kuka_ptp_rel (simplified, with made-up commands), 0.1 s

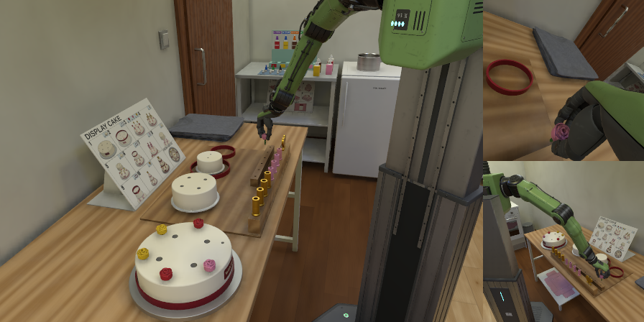R joints -60 53 65 -24 140, -46 -669 98, 0 -1 -100, -12 -99 1, 20, tips 14 26 125, 25 62 126, 6 62 125, -10 42 58. Torso joints 930. Base. Camera 856 431 676, -52 -73 -44, -81 59 -3

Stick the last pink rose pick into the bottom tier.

PTP_REL {A1 -0.40, A2 2.11, A3 3.98, A4 -3.93, A5 0.35}
GRIP(5.7)
